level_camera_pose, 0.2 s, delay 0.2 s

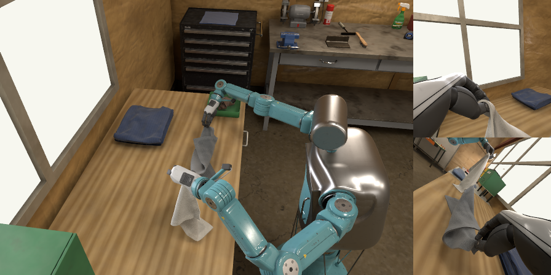R 14 1050 1371, -18 95 -24, -53 -30 -79, 0, tips 16 42 123, 21 55 125, 4 57 125. L -79 759 725, -14 69 71, 92 36 -17, 0, tips 17 -40 124, 22 -55 125, 6 -56 124. Base. Camera 1979, 0 64 77, 100 -1 0
R503762593482595476447470421000t500500500i500500500m500500500 L480690431486569571592536483000t500500500i500500500m500500500 B500500500

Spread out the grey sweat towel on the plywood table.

Rt505535480i498476488m501487493 L480689429486570570592536483000t504464479i497525487m500512494
